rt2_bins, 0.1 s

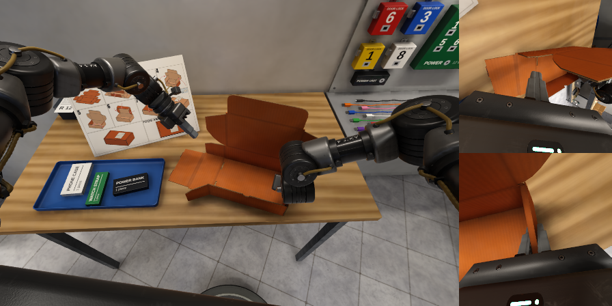R 511 -145 40, 53 -11 -84, -19 -98 1, 9. L 621 194 128, -8 -61 -79, -36 -72 60, 0. Base. Head 7 53. Camera 124 9 696, 60 7 -79, 12 -99 0

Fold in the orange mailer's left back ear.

0 128 128 128 128 128 128 254 132 127 121 132 137 137 254 128 128 128 128 128
